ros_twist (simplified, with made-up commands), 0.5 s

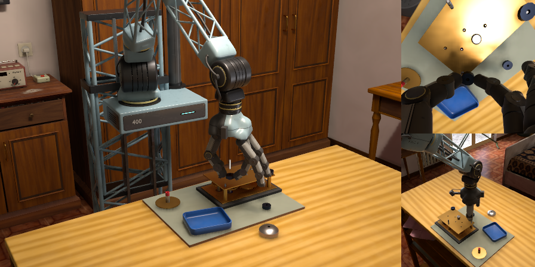R 709 15 109, 0 1 -100, 72 69 1, 19, tips 0 -23 176, 30 98 175, 0 19 178, -30 94 176. Camera 1799 -636 699, -83 43 -35, 46 89 -1

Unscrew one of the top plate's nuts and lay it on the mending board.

twist: {linear: {x: 0.096, y: 0.185, z: 0.001}, angular: {x: 0.00, y: 0.00, z: 0.00}}
gripper: {position: 0.004}
thumb: {thumb_x: 0.000, thumb_y: 0.000, thumb_z: 0.000}
index: {index_x: 0.000, index_y: 0.000, index_z: 0.000}
middle: {middle_x: 0.000, middle_y: 0.000, middle_z: 0.000}
ring: {ring_x: 0.000, ring_y: 0.000, ring_z: 0.000}
